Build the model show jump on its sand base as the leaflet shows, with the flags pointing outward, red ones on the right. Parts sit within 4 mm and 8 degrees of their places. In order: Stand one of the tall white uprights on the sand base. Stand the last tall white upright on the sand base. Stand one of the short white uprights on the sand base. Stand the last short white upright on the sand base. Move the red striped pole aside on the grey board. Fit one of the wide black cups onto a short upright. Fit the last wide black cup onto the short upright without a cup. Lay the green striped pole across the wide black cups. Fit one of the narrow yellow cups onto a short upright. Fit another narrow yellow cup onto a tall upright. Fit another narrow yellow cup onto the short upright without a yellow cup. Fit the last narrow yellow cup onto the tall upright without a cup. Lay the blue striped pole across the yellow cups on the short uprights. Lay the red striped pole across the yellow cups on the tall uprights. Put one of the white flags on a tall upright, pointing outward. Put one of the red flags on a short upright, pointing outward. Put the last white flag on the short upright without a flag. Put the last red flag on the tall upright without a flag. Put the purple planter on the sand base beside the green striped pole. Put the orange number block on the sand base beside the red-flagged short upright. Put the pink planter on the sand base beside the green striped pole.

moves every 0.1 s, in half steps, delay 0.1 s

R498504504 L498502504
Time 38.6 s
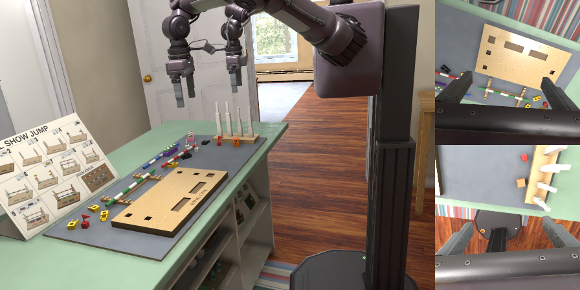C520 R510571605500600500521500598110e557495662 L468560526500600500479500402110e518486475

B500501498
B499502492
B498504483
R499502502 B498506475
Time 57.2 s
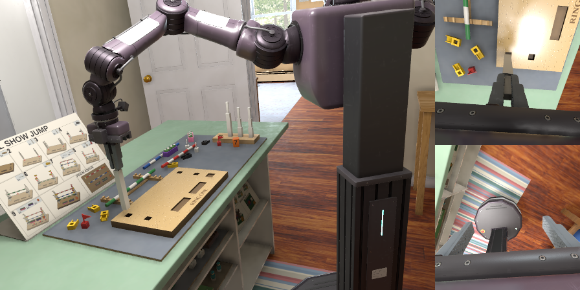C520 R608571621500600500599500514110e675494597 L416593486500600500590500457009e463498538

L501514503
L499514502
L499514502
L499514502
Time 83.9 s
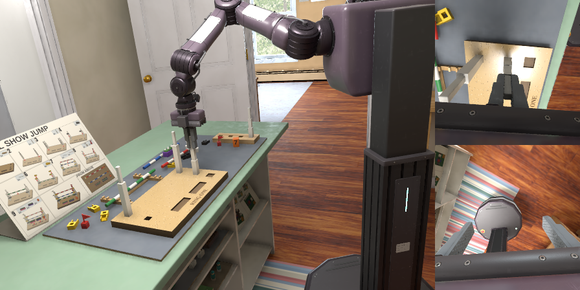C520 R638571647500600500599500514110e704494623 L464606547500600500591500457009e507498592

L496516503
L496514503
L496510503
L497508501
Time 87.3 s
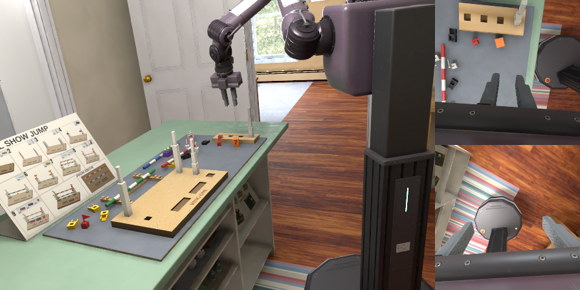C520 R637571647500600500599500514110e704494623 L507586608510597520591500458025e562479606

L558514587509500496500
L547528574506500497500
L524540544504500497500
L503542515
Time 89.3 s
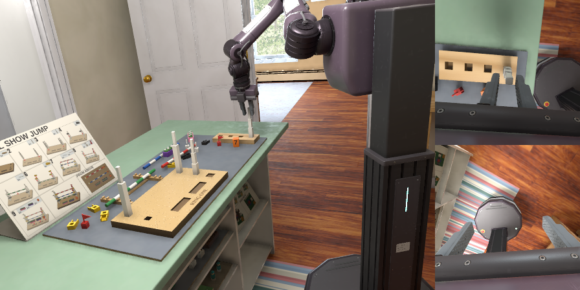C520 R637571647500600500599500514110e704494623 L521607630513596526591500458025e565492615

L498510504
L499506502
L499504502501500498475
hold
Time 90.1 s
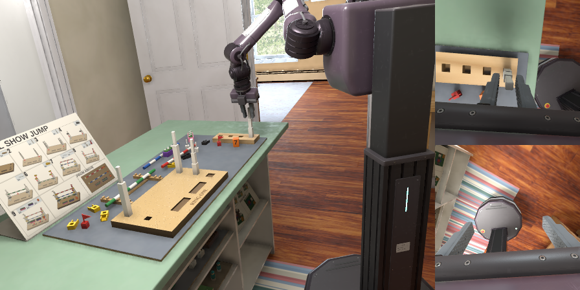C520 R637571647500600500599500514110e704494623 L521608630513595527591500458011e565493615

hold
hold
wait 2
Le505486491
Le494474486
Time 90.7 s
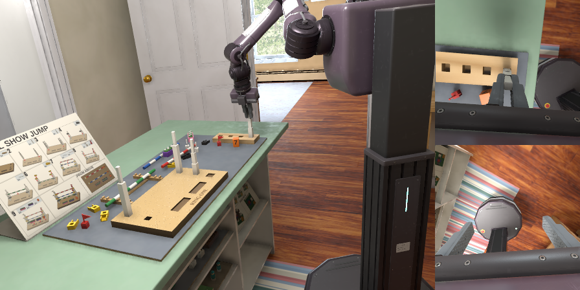C520 R637571647500600500599500514110e704494623 L521608630513596527591500458009e564492614

Le485466481
L496494503e491464479
L496476503e508466480
L497450501500498500500e528458472
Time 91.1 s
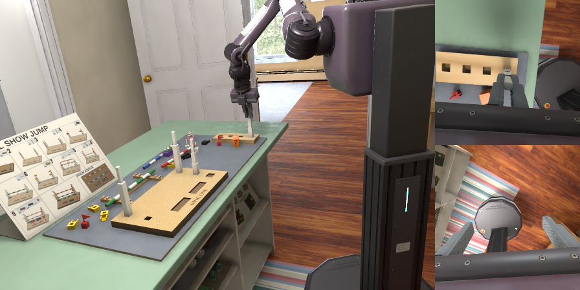C520 R637571647500600500599500514110e704494623 L521607630513595527591500458009e561486611

L495422497500496500500e542446459
L490402485500490500500e547438445
L476394467500480500500e544436437
L463402446500468500500e536442435
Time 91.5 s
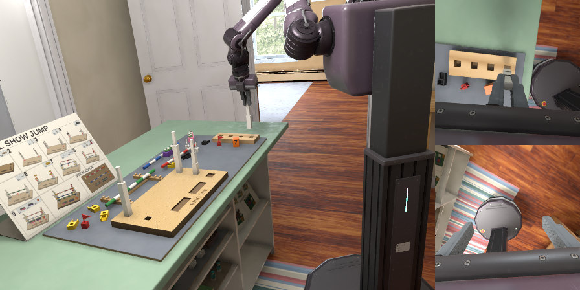C520 R638571647500600500599500514110e704494623 L520588627511595528593500463009e568473600

L448422427499454497500e526452441
L435446412499442497500e513464450
L429470399498436499500e503478468
L427486394498434499500e493488483
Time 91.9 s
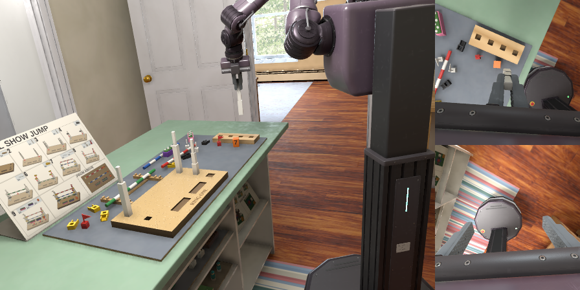C520 R637571647500600500599500514110e704494623 L508571610500595531600500500009e569465591

L426494391500432500500e482488486
L425498389497430501500e473486483
L425498389497430501500e467486481
L425498389498432499500e463488480
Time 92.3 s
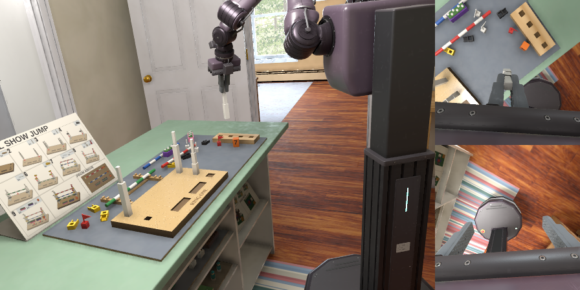C520 R637571647500600500599500514110e704494623 L493569585486595527587499549009e560462587

L426498387498432499500e457492479
L425496384497430501500e455492479
L426496387497430501500e451494477
L427496385497432501500e449496473
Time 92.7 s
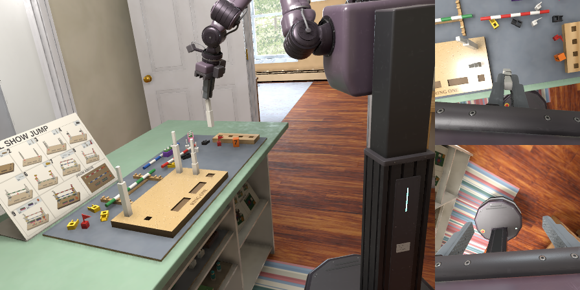C520 R637571647500600500599500514110e704494623 L480567564476595518557499582009e550461583

L428496383497432501500
L429496386497430501500e435514486
L429496386497432501500e433518485
L429496386497432501500e434516470
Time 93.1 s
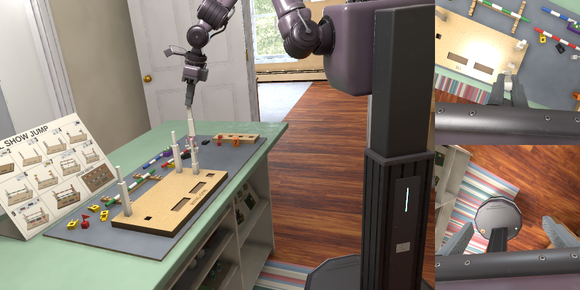C520 R638571647500600500599500514110e704494623 L463566535471596501501499600009e532463576

L432496385499432502500e431524468
L433496386499432502500e431528464
L433498386499432502500e429536458
L434504389498434499500e425546454
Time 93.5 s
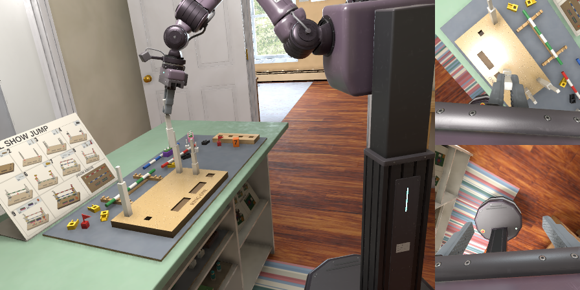C520 R637571647500600500599500514110e704494623 L449564509474596486451499587009e515470567

L437514392498434499500e424556447
L441528401499440502500e428566444
L451544420499450502500e436572450
L466558444499464502500e448570461
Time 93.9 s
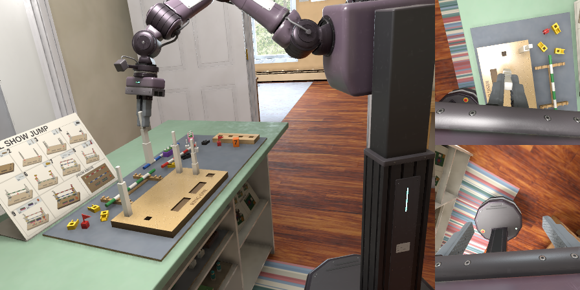C520 R637571647500600500599500514110e704494623 L436568486484596476417500555009e499485555

L479574466499480502500e461560475
L488586485498490499500e470558489
L493592496e475554496
L497586501
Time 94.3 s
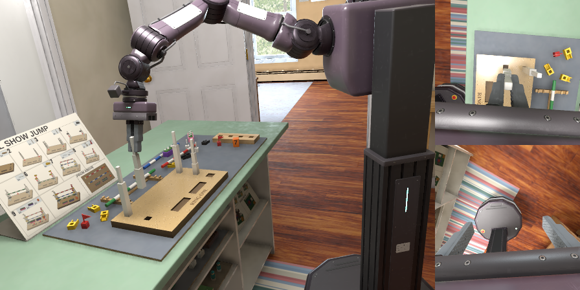C520 R638571647500600500599500514110e704494623 L433584479488595473409500542009e491498551

L498568504
L498548504
L499528502
L499514502
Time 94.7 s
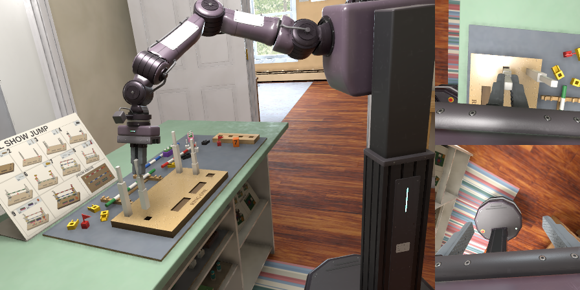C520 R637571647500600500599500514110e704494623 L433596479488595473409500542009e489503550

hold
L496506503
hold
hold
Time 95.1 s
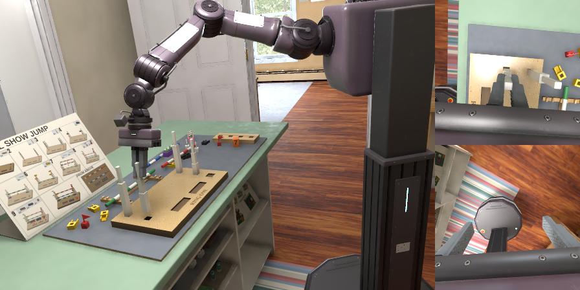C520 R638571647500600500599500514110e704494623 L433598479487595473410500543009e489503550

hold
L499504502
L497510501
L496514500
L498514499
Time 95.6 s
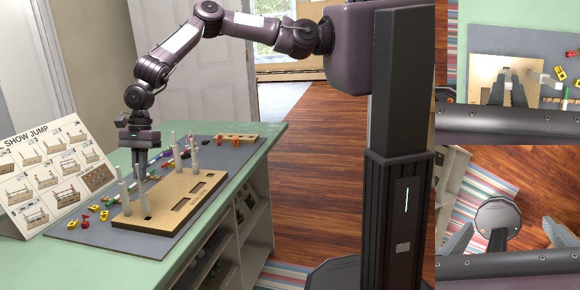C520 R638571647500600500599500514110e704494623 L433599479488595473409500543009e489504549

L497514501
L497514501
L497514501
L497514501
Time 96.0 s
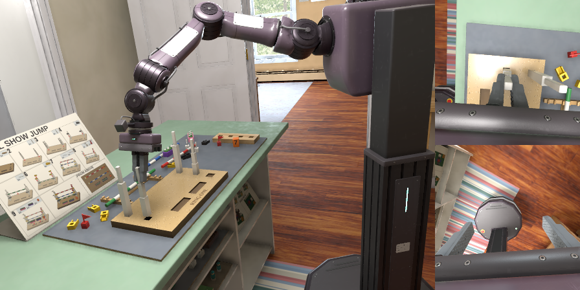C520 R637571647500600500599500514110e704494623 L433602479487595473410500543009e489505549

L497516501
L497514501
L497514501
L498514504
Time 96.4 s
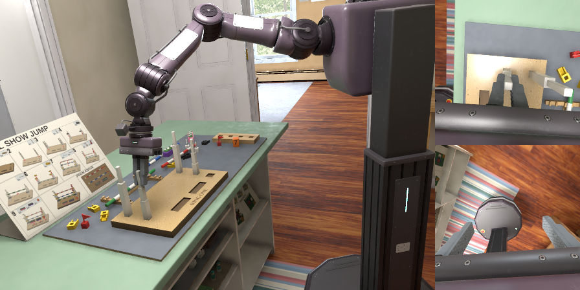C520 R637571647500600500599500514110e704494623 L433604478487595473410500543009e488506548

L498516504
L497514501
L497514501
L499516502
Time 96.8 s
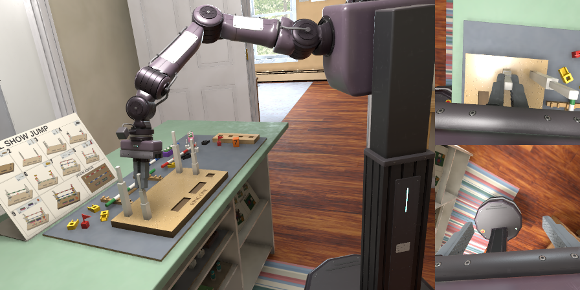C520 R637571647500600500599500514110e704494623 L433607479487595473409500543009e488508547

L498516504
L497512501
hold
hold
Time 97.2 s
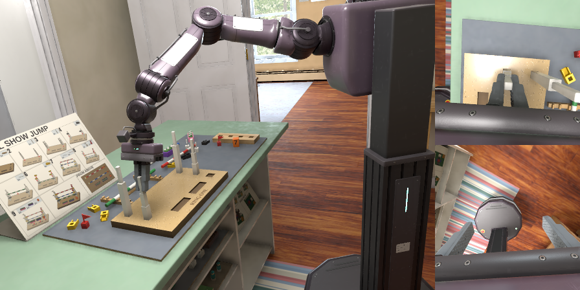C520 R638571647500600500599500514110e704494623 L433608479487595473410500543009e488508547

L496506503500500500513
hold
hold
hold
L497504501
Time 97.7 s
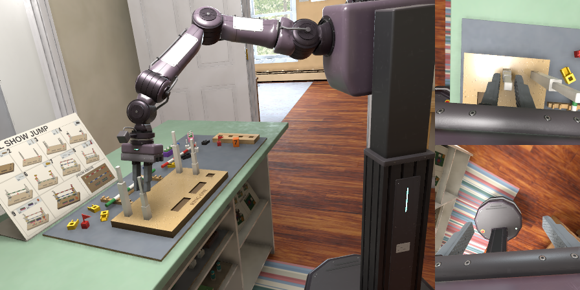C520 R637571647500600500599500514110e704494623 L432609479487595473410500543022e488508547

hold
hold
hold
hold
L496486503
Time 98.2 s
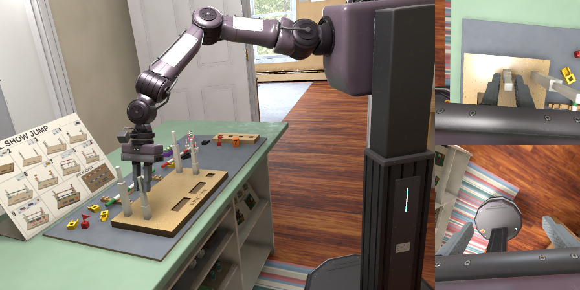C520 R637571647500600500599500514110e704494623 L433608479487595473410500543022e488508547

L496466503
L499446502
L500436504500498500505
L498428517
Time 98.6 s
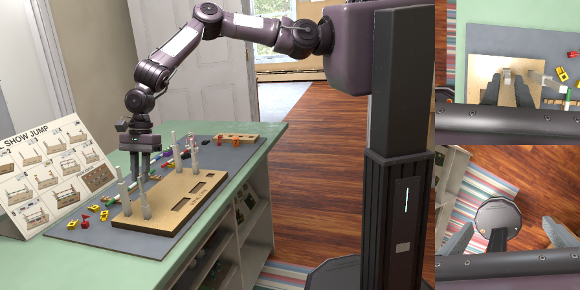C520 R637571647500600500599500514110e704494623 L433597479487595473409500542022e489503550

L501432537503500499500
L501462575505502496500
L504496608506500497500
L505514624506500497500
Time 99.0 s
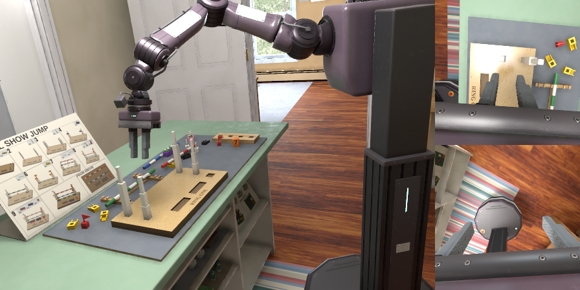C520 R638571647500600500599500514110e704494623 L434588494488596476409499542027e494494560

L504516626507500495500
L505516624507500495500
L507516624507500495500
L507516625506500497500
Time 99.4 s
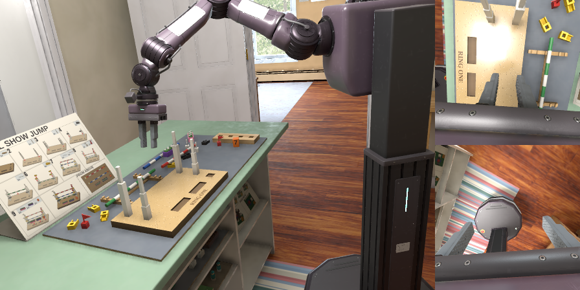C520 R637571647500600500599500514110e704494623 L435590521491598481409500543027e500489571

L505516624506500497500
L505516624509500496500
L505516624509500496500
L505516624506502497500
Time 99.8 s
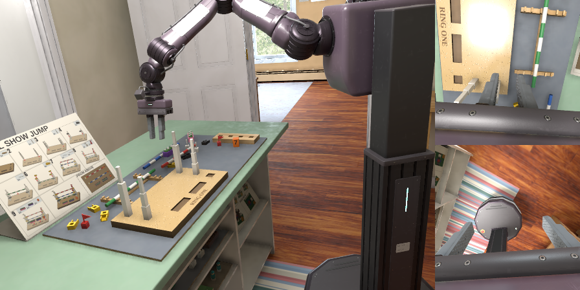C520 R637571647500600500599500514110e704494623 L437593549493599487409500542027e505487579

L505516624506502497500
L505518624507500495500
L504520622507500495500
L504528617508500497500
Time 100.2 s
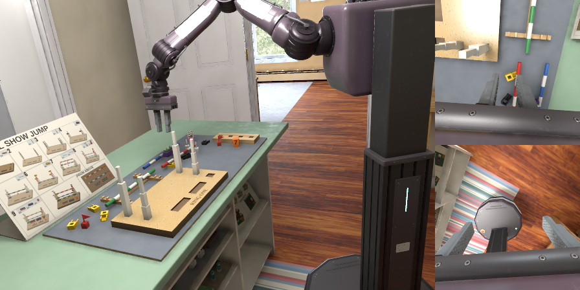C520 R638571647500600500599500514110e704494623 L439596576496600491410500543027e507487584

L504540608505500498500
L504554583505500498500
L502568557
L498580530503500499500
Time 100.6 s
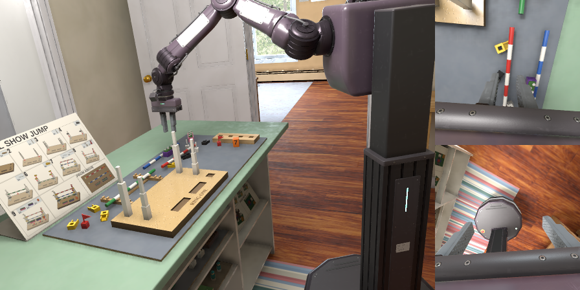C520 R638571647500600500599500514110e704494623 L440607594497600495410500543027e505495587

L497584510
L496572503
L497552501
L497530501
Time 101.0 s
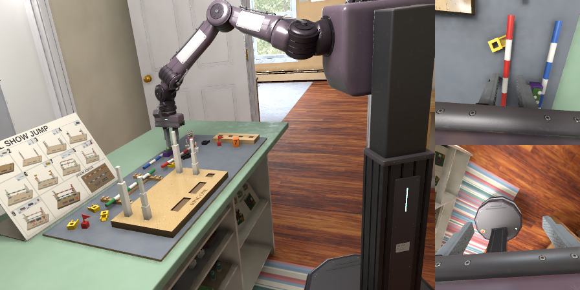C520 R637571647500600500599500514110e705494623 L440622595498600496410500543027e501505588

L499514502
hold
L497506501
hold
hold
